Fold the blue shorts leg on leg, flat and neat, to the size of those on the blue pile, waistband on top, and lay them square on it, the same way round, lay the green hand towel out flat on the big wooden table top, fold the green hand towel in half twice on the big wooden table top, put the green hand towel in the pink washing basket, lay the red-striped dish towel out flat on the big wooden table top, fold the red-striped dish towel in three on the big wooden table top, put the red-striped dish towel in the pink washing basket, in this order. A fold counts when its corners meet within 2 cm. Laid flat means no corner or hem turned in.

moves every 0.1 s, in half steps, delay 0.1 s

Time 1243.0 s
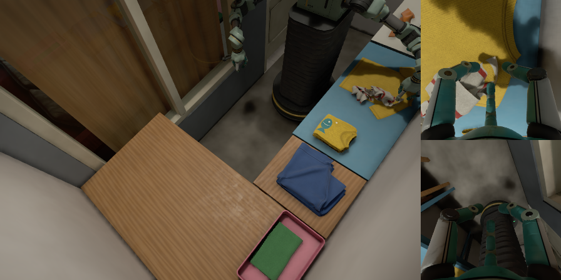C562 R495825546500600500522500598033t500476647i521512647m479512647e503769616 L727845475500600500588500452045t500531647i526484646m474485646e740800543

L500510502
L500510502
L500512502
L500512502
L500510502e488516498
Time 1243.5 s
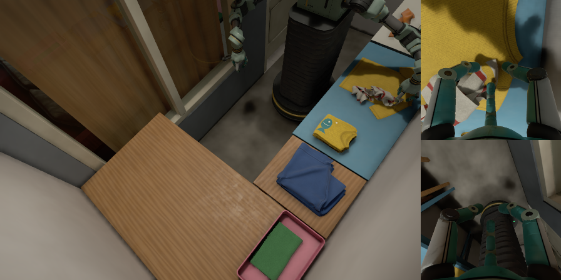C562 R495825545500600500522500598033t500476647i521512647m479512647e503769616 L727848475500600500588500452045t500531647i526484646m474485646e739802543

L500506502
hold
hold
hold
L499498504t500495500i497502500m503502500
L499498506
